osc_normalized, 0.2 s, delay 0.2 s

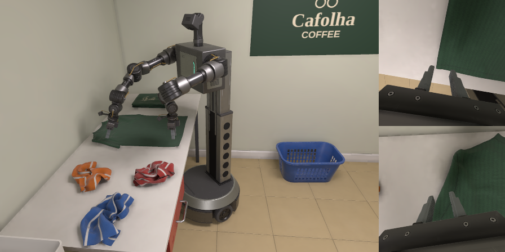R 712 -121 881, 37 -15 -91, -39 -92 0, 35. L 346 144 882, -1 0 -100, -61 -79 1, 36. Base. Camera 977 1505 1723, -43 -78 -46, -86 50 -4

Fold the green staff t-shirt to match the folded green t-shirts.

[-0.008, -0.010, -0.059, 0.000, 0.000, 0.000, 0.37, -0.015, 0.007, -0.064, 0.000, 0.000, 0.000, 0.34, 0.000, 0.000, 0.000]
